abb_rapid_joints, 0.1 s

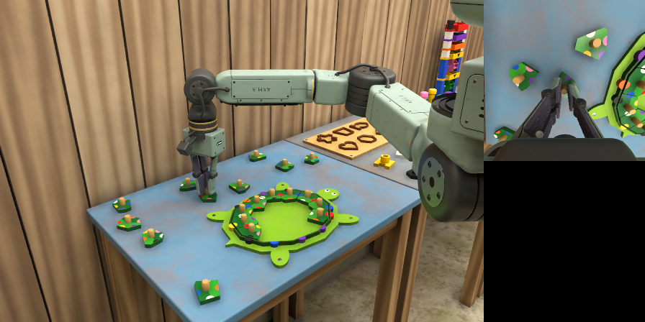R joints 38 95 -88 90 -85 92 -57, 777 73 33, 0 0 -100, -94 -33 0, 11. Torso joints 574. Base. Camera 28 551 497, 72 -56 -41, -63 -78 -3
MoveAbsJ [37.8,94.8,-88.1,90.3,-85.1,91.7,-56.6], vmax, fine, tool0;
g_MoveTo 10.7;
Set_torso [574.2];
Set_base [0.0,0.0,0.0];

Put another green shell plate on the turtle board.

MoveAbsJ [37.8,95.0,-87.9,90.3,-84.9,91.9,-56.6], vmax, fine, tool0;
g_MoveTo 7.1;
Set_base [-0.2,-0.1,0.0];
